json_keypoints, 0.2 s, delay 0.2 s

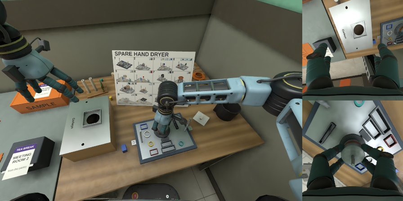R 393 -50 880, -1 0 -100, -87 50 1, 35, tips 19 -25 130, 19 26 130, -19 26 130, -19 -25 130. L 372 295 1123, 0 0 -100, 0 -100 0, 112, tips 19 66 131, 19 -66 131, -19 -66 131, -19 66 131. Base. Camera 130 2 1393, 63 0 -78, 1 -100 0
{"right": {"points": [394.2, -50.9, 1000.3, 416.7, -64.3, 880.0, 368.8, -36.6, 880.7], "thumb": [19.2, -25.1, 130.0], "index": [18.6, 26.4, 130.3], "middle": [-18.6, 26.1, 130.3], "ring": [-18.6, -25.3, 130.0]}, "left": {"points": [372.7, 294.9, 1243.3, 372.5, 228.8, 1123.4, 372.5, 360.5, 1123.2], "thumb": [18.6, 66.1, 131.0], "index": [18.6, -66.1, 131.0], "middle": [-18.6, -66.1, 131.0], "ring": [-18.6, 66.1, 131.0]}, "base": [0.0, 0.0, 0.000]}

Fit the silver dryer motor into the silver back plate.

{"right": {"points": [395.3, -51.1, 993.6, 410.6, -60.6, 873.3, 375.9, -40.6, 874.0], "thumb": [18.2, 5.9, 116.9], "index": [20.6, -22.6, 97.8], "middle": [-16.6, -21.9, 98.2], "ring": [-16.6, 20.7, 101.0]}, "left": {"points": [372.5, 295.0, 1243.3, 372.3, 229.0, 1123.4, 372.3, 360.7, 1123.2]}, "base": [-0.1, 0.0, 0.000]}
